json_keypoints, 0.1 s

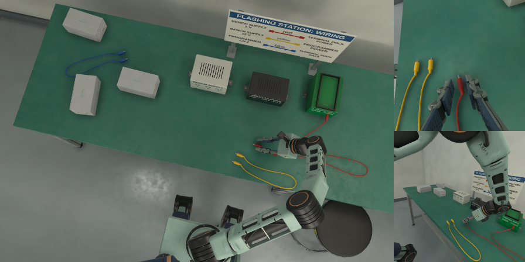R 489 -160 786, 2 62 -78, 100 -3 0, 27. Base. Camera 176 65 2317, 20 5 -98, 22 -98 0
{"arm": {"points": [486.3, -234.7, 880.1, 465.3, -158.9, 786.4, 512.0, -160.6, 786.3]}, "base": [0.0, 0.0, 0.000]}

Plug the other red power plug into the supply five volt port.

{"arm": {"points": [486.5, -233.7, 871.4, 465.6, -158.7, 777.2, 512.3, -160.3, 777.1]}, "base": [0.2, 0.0, 0.000]}
